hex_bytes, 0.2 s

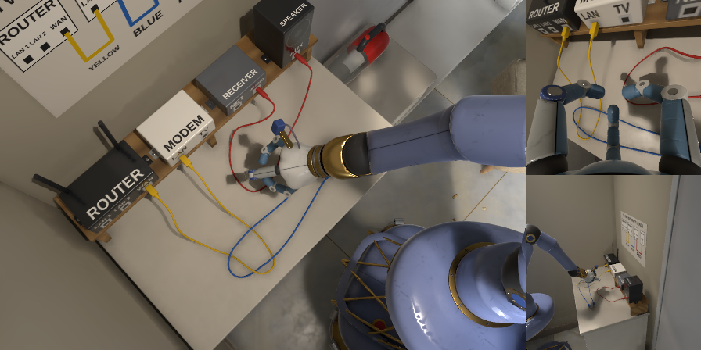R -16 874 267, -72 69 9, 66 64 39, 28, tips 0 -22 133, 19 11 132, -19 11 133. Camera 996, -1 96 28, 100 1 0

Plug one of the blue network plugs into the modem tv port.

7CD8FC7354888328A1CD8800800800800800800800800800
